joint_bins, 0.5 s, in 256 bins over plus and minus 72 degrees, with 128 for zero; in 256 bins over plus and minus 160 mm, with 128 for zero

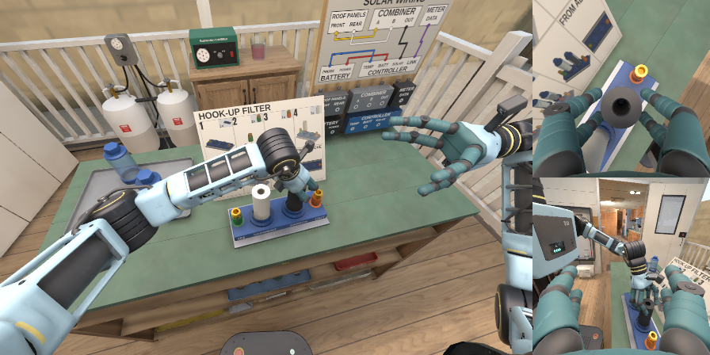R joints 16 42 18 99 -46 103 -148, 391 -264 1235, -9 99 -7, 99 9 6, 112, tips 19 -66 131, 19 66 131, -19 66 131, -19 -66 131. L joints 61 8 -69 93 -133 83 -61, 489 -101 1022, 32 -30 -90, -71 -71 -1, 49, tips 19 33 130, 19 -32 131, -19 -32 131, -19 32 131. Torso joints 789. Base. Camera 131 -5 1486, 65 -2 -76, -3 -100 0

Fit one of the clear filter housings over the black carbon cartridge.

128 128 128 128 128 128 128 255 128 128 128 128 128 128 128 128 128 128 128 128 140 130 136 134 130 163 184 169 127 129 128 128 127 128 128 127 128 128 129 128 128 128 128 128
